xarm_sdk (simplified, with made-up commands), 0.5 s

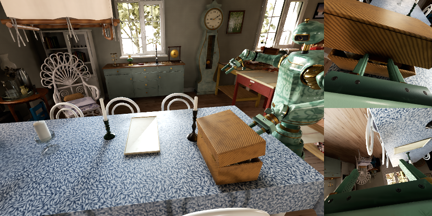R 532 -179 360, 74 20 -64, -27 96 -1, 109. L 408 502 177, 76 36 -55, 43 -90 1, 50. Base. Camera 614 1296 683, 30 -84 -44, -95 -32 -3
right.set_servo_cartesian([532.1, -179.2, 359.5, -179.5, 50.0, -164.0])
right.set_gripper_position(845)
left.set_servo_cartesian([407.7, 501.5, 176.7, 179.2, -56.7, 26.3])
left.set_gripper_position(385)
base.move(0.0, 0.0, 0.0)

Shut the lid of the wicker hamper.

right.set_servo_cartesian([532.6, -179.3, 359.3, -179.5, 49.9, -164.0])
left.set_servo_cartesian([405.0, 499.3, 153.1, 179.0, -56.6, 26.5])
left.set_gripper_position(361)
